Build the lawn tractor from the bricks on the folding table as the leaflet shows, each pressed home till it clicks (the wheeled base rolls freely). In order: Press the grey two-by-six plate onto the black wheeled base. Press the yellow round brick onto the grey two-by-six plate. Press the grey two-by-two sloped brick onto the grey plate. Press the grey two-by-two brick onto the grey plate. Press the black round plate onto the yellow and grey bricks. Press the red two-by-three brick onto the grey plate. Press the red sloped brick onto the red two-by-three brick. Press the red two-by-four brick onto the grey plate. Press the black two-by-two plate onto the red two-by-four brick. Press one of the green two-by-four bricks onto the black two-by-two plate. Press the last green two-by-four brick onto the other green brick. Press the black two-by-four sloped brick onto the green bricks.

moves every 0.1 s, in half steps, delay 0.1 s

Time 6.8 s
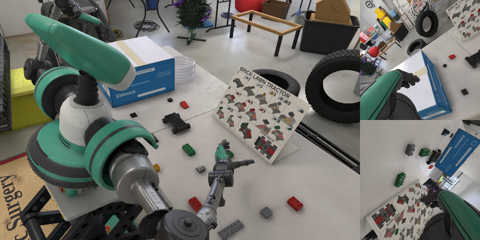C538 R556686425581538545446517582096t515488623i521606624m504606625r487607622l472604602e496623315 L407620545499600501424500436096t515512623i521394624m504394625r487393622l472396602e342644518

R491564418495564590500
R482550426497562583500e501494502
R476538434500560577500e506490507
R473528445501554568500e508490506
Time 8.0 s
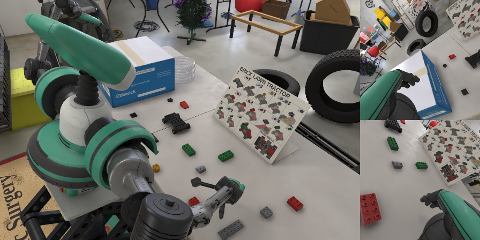C538 R542704398501600500536499593096t515488623i521606624m504606625r487607622l472604602e489612315 L407620545499600501424500436096t515512623i521394624m504394625r487393622l472396602e342644518

R497500497
hold
hold
hold
hold
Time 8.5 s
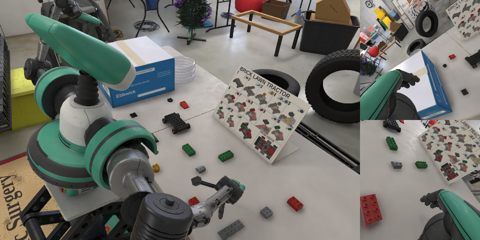C538 R542704398500600500536500593096t515488623i521606624m504606625r487607622l472604602e489612315 L407620545499600501424500436096t515512623i521394624m504394625r487393622l472396602e342644518

R497500495
R496502493
R497502495
R497500497
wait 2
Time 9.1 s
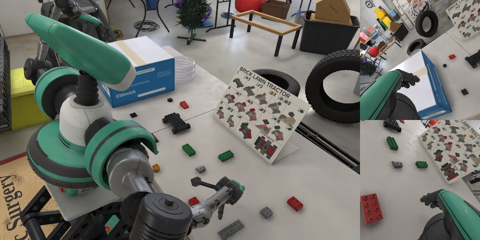C538 R541704397500600500536500593096t515488623i521606624m504606625r487607622l472604602e489612315 L407620545499600501424500436096t515512623i521394624m504394625r487393622l472396602e342644518

hold
L499504498
L502508499500504500500
L506516500499506502500
L513522501499510502500e508496506
L517528502499512502500e510502508
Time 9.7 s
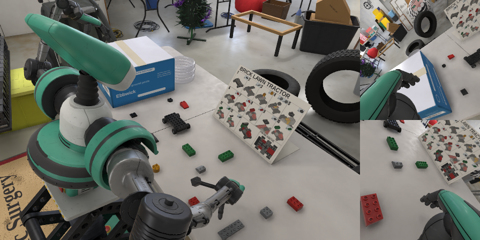C538 R541704397500600500536500593096t515488623i521606624m504606625r487607622l472604602e489612315 L408623545498600500422498438096t515512623i521394624m504394625r487393622l472396602e343645518

L523534500499516502500e510506508
L529540499497518503500e510504508
L534546495496522501500e510508508
L539550492496526501500e512510507
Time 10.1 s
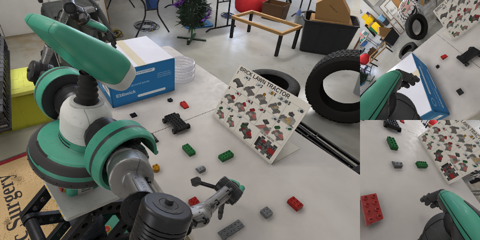C538 R541704397500600500536500593096t515488623i521606624m504606625r487607622l472604602e489612315 L414630546495600499414495448096t515512623i521394624m504394625r487393622l472396602e345649519

L544554488497528503500e515510510
L549556483496530501500e517510510
L554562477496534499500e522514511
L558560470498538499500e524510512
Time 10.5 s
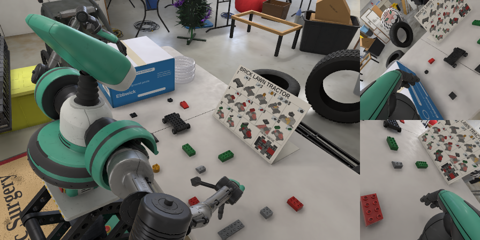C538 R541704397500600500536500593096t515488623i521606624m504606625r487607622l472604602e489612315 L425642543493600497405492469096t515512623i521394624m504394625r487393622l472396602e349655521

L562562461498540499500e526510514
L564562452497542497500e531510515
L564560444497542497500e533512516
L562558436497544497500e538510517
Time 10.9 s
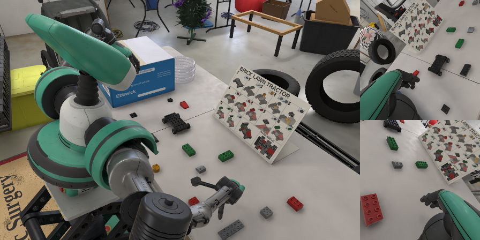C538 R541704397500600500536500593096t515488623i521606624m504606625r487607622l472604602e489612315 L440655534492600497400492499096t515512623i521394624m504394625r487393622l472396602e356660523

L561554432498544494500
L557550427498544492500e542506518
L552550422498544494500e546508519
L547546421500544494500e552510517
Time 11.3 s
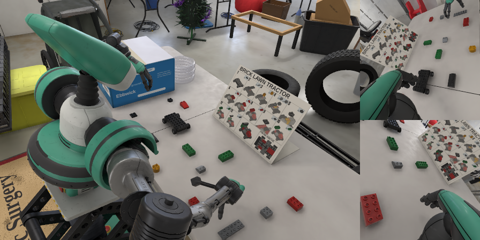C538 R541704397500600500536500593096t515488623i521606624m504606625r487607622l472604602e489612315 L454667519493600498406495533096t515512623i521394624m504394625r487393622l472396602e363661526

L541540421500542492500e554512515
L533538421498540492500e553512513
L525536423498536494500e551510511
L520532428500534494500e548508510
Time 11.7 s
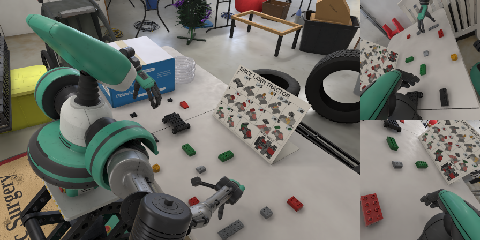C538 R541704397500600500536500593096t515488623i521606624m504606625r487607622l472604602e489612315 L463676502496600499420498560096t515512623i521394624m504394625r487393622l472396602e371662529

L514528434501532496500e545508507
L509526442499528496500e541506506
L505522449499524496500e535504505
L501520456499520498500e533504506
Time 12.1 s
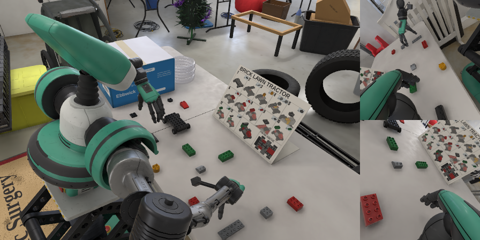C538 R541704397500600500536500593096t515488623i521606624m504606625r487607622l472604602e489612315 L466682489499600500436499577096t515512623i521394624m504394625r487393622l472396602e377662530

L500516467499516498500e528504503
L498514476499512498500e521504503
L496508485499506498500
L498504492499502498500
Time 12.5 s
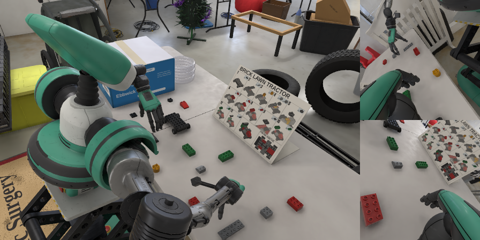C538 R541704397500600500536500593096t515488623i521606624m504606625r487607622l472604602e489612315 L467685482499600500446500584096t515512623i521394624m504394625r487393622l472396602e380661531

L497502497
hold
hold
hold
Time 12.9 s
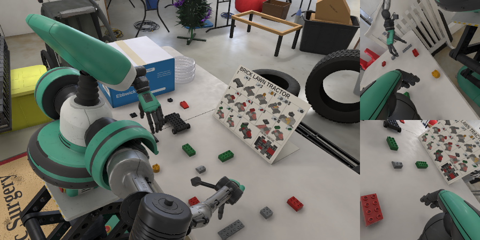C538 R541704397500600500536500593096t515488623i521606624m504606625r487607622l472604602e489612315 L467685481500600500446500584096t515512623i521394624m504394625r487393622l472396602e380661531

hold
hold
L496502499
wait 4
Li498500500m500512501r500507501l500501501
Li496500500m500543488r500533498l502518507
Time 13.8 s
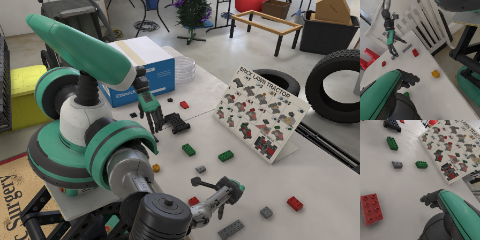C538 R541704397500600500536500593096t515488623i521606624m504606625r487607622l472604602e489612315 L466685481500600500446500584096t515512623i521394624m504396626r487394622l472396602e380661531

Li495500500m501559464r502562474l505549500
Li496500500m502546454r502556453l507563474
Lm502521464r503533451l505545455
Lm501505484r502508471l503518458
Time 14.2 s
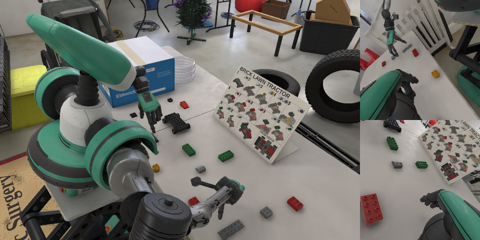C538 R541704397500600500536500593096t515488623i521606624m504606625r487607622l472604602e489612315 L466685481500600500446500584072t515512623i516395624m506455582r490459580l478460582e380661531

Lm501502493
Lm500501495l501500496
Rm500499500 Lr500499496l501499497
Ri498500500m500488501r500494501l500499501
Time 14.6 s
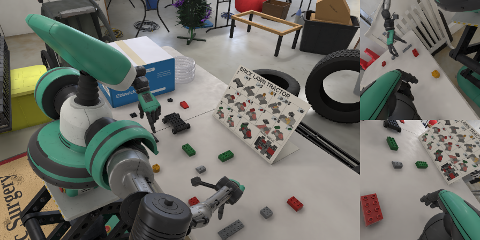C538 R541704397500600500536500593096t515488623i521606624m504606625r487607622l472604602e489612315 L466685481500600500446500584071t515512623i515395624m506457574r490460569l479462562e380661531

Ri496500500m500457488r500467498l502482507 Lr500500498l500500498
Ri495500500m501442464r502438474l505451500 Lr500500499l500500499
Ri496500500m502454454r502443453l507437474
Rm502478464r503467451l505454452
